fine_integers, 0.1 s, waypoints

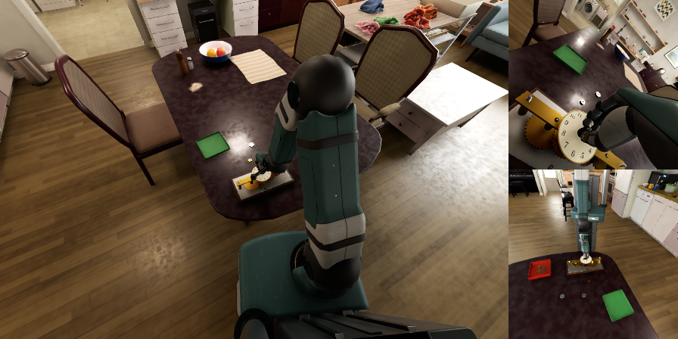R 481 96 121, 0 -3 -100, 97 23 0, 5, tips 15 36 124, 25 57 125, 6 54 125. Base. Camera 9 168 863, 54 -4 -84, -8 -100 0
48071,9636,12059,19407,24470,-325,455,1522,3609,12420,2472,5702,12543,610,5428,12480,0,0,0

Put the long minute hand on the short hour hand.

48172,9639,11695,19256,24545,-290,0,1631,5144,11912,2187,4664,12128,617,5133,12292,-9,0,-10
